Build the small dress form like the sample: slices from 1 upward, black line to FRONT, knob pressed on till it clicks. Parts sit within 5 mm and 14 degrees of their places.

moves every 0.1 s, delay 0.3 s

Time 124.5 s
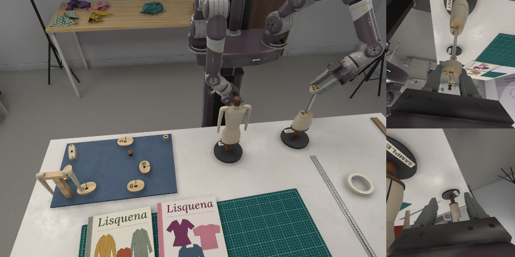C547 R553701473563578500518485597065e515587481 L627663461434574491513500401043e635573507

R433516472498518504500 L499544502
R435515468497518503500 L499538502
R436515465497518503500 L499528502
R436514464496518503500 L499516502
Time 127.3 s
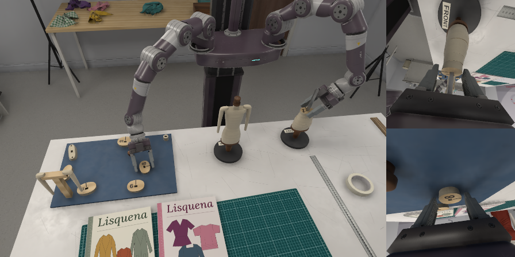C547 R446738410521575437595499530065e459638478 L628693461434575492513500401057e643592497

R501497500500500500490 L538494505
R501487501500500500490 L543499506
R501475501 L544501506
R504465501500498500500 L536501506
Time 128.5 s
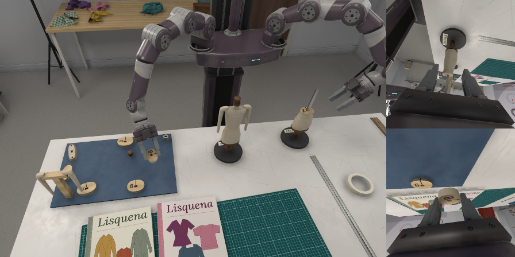C547 R460712409531575442590498544046e465611476 L659687466434575492513501401057e658599504

R562462497502485497500
R562463498501485498500
R561463499501485499500
R562463501501485499500
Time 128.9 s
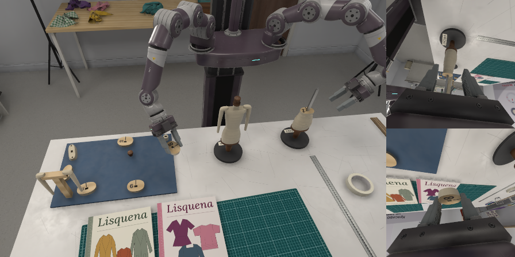C547 R484696407544577453578494563046e477597474 L659687466434574491513500401057e658598504

R562463502501486499500
R562464505501486499500
R562465509500486499500
R563467512500486499500
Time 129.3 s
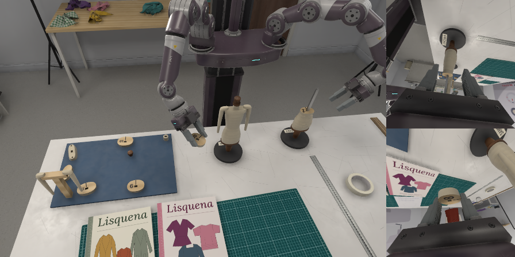C547 R509681406553577464564492577046e491586474 L659687465434575491513500401057e658598504

R563469515500486499500
R562471519501486500500
R562474523501487500500
R562476527501487499500
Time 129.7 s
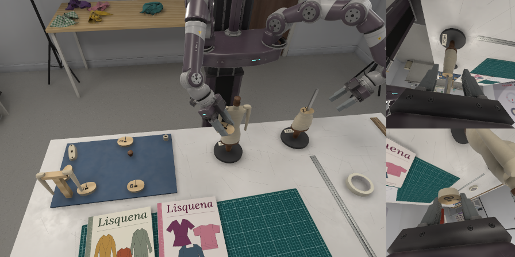C547 R535667409559577475548492587046e504578477 L659687465434574491513500401057e658598504

R561479530501487499500
R560481533500487499500
R560484536500488499500
R559486538500489499500
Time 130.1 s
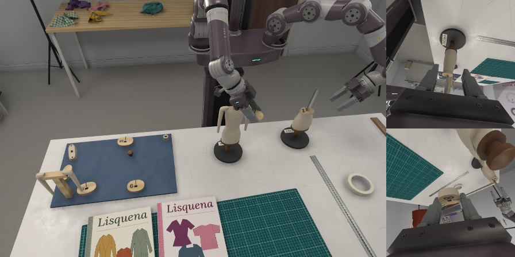C547 R560657417562577487531491595046e516573482 L659687465434574491513500401057e658598504

R558489540500489499500
R558490541499489498500
R557492541499489498500
R557495541498490497500
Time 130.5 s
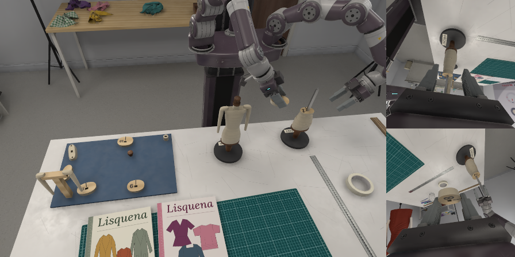C547 R585650431564577497515491598046e527570488 L659687466434574491513500401057e658598504

R556499541497491497500
R554504538496491497500
R550509534496492497500
R537513525496494498500
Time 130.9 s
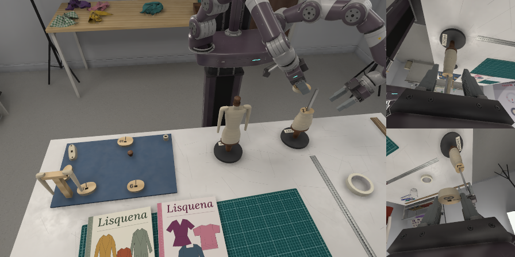C547 R609648447565576505500493600046e537569494 L659687466434574491513500401057e658598504

R523514516497496499500
R510511508498498499500 L498499501
R503505503
hold
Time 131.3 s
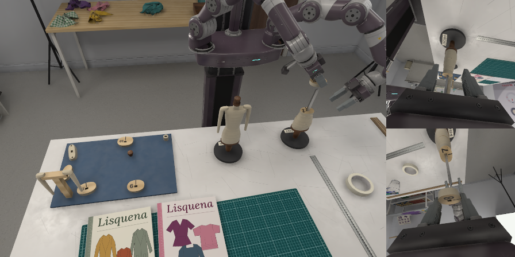C547 R629651461566575508490499599046e548573498 L660687466434574491513500401057e658598504

hold
hold
R499500501
hold
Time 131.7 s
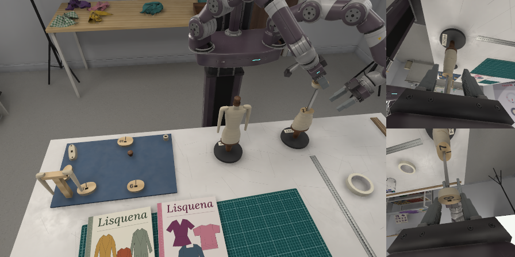C547 R632655462566574508488500599046e550575498 L659687465434574491513500401057e658598504

R498501501
R498503501
R499507502
R499509502
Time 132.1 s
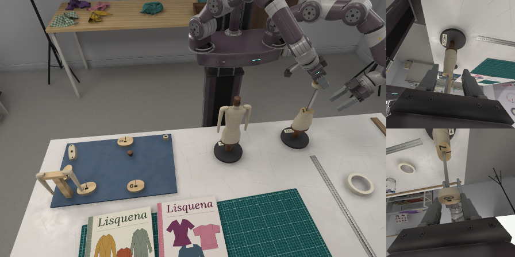C547 R632655462566574508488500599046e550575498 L659687466434574491513500401057e658598504

R499510501
R499510501
R498517501
R498528501
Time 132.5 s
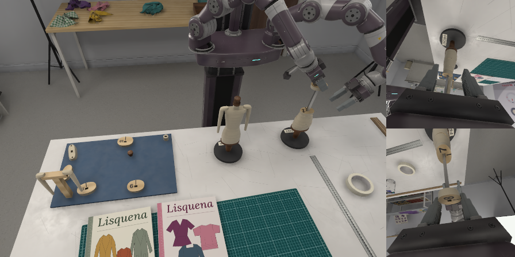C547 R632658463566574508488500599046e551576497 L659687466434574491513500401057e658598504

R499539501
R499545501
R499545501
R499543501
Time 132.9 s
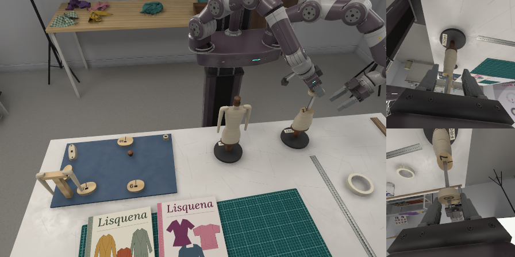C547 R632668462566574508488500599046e553580495 L659687466434574491513500401057e658598504

R499534501
R499523501
R498511501
R499504501
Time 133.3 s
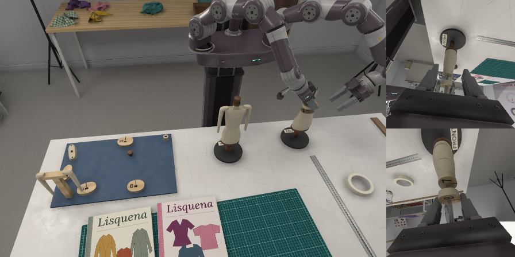C547 R632686463566574508487500599046e558591491 L659687465434574491513500401057e658598504

hold
hold
hold
hold
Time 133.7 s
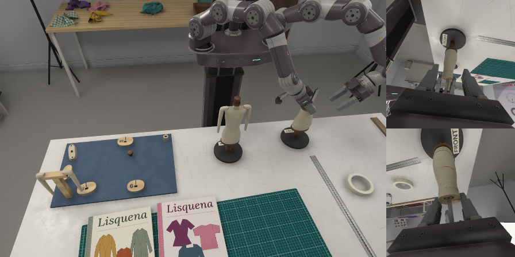C547 R632690462567574508488500599046e559596489 L659687466434574491513500401057e658598504

hold
L500499500
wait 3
R499501501500500500514 L498503491500495500500
L498507479500489500500
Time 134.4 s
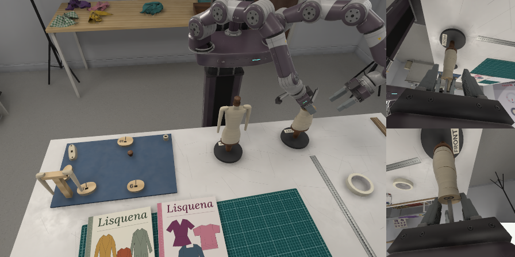C547 R632690462567574508488500599046e559596489 L660687465434574491513500401057e658599504

R499499501 L497513464500481500500
R497497501 L496517454500476499500
R488491500 L496520449500473499500
R478485499 L497518450500473500500
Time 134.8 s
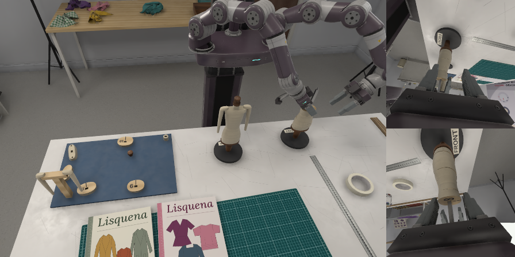C547 R633691462566574508488500599060e560596489 L660689459435574485523500403057e658600503

R470482500500499500500 L498514461499478500500
R465484503500497500500 L498509474499485500500
R457496513499493501500 L499504487499492499500
R450510525499490502500
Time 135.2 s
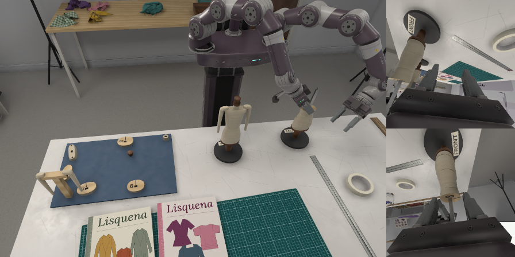C547 R627687462567574508488500599060e557592489 L659697439444575463556501417057e655606497

R445520534499488502500
R443524539500487502500
R442527540500486502500
R442528539500486502500 L498499501500500500500
